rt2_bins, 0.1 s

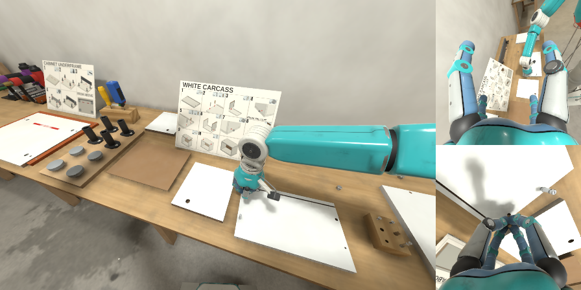R 412 -77 52, 0 0 -100, 21 98 0, 3, tips 0 -6 123, 8 0 123, 0 10 123, -8 0 123. L 449 192 603, 9 -88 -47, -89 -28 36, 126, tips 0 73 123, 73 0 123, 0 -73 123, -73 0 123. Base. Head 2 42. Camera 160 3 480, 74 3 -67, 3 -100 0

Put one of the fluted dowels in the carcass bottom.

0 128 128 126 128 128 128 255 128 128 128 128 128 128 128 128 128 128 128 128 128 128 128 128 128 128 0 128 128 128 128 128 128 128 128 128 128 128 128 128 128 128 128 128
